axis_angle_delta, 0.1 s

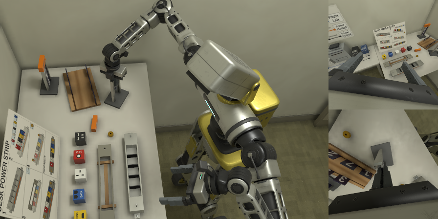R 331 -451 135, 0 0 -100, -70 72 0, 4. L 366 216 473, 74 -45 -50, -63 -72 -30, 110. Base. Camera 584 533 1450, -26 -48 -83, -92 39 6

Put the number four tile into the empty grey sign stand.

right position: 0.0 0.0 -2.7; rotation: -0.45 -0.89 -0.05 0.2; gripper: 0.0
left position: 0.0 0.0 0.0
